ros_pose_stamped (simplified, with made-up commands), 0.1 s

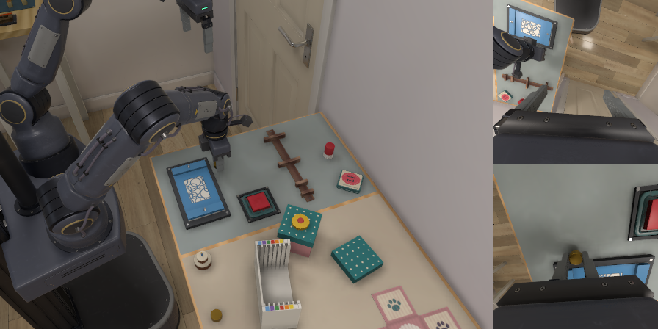R 462 -162 883, 0 0 -100, -21 -98 0, 25. L 521 20 1177, 0 0 -100, 0 100 0, 110. Base. Camera 101 -877 1794, 35 55 -76, 84 -54 0
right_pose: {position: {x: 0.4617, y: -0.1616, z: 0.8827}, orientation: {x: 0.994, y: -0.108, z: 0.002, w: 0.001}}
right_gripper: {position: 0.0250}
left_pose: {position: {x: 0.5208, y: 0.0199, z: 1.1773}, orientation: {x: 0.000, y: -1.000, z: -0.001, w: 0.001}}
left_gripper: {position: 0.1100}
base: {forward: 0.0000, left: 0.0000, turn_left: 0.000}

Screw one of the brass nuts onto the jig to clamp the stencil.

right_pose: {position: {x: 0.4601, y: -0.1605, z: 0.9099}, orientation: {x: 0.999, y: -0.043, z: 0.002, w: 0.001}}
right_gripper: {position: 0.0000}
left_pose: {position: {x: 0.5208, y: 0.0198, z: 1.1773}, orientation: {x: 0.000, y: -1.000, z: -0.001, w: 0.000}}
